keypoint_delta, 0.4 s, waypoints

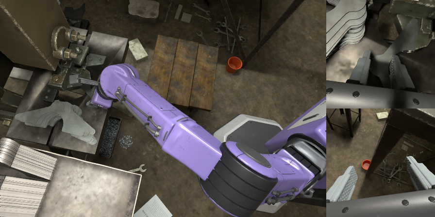R 781 645 763, -70 71 9, -24 -35 91, 94. L -166 662 249, -49 86 10, 21 0 98, 38. Camera 1339, 8 95 31, 100 -8 0

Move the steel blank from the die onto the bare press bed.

L549476532493501464508501538
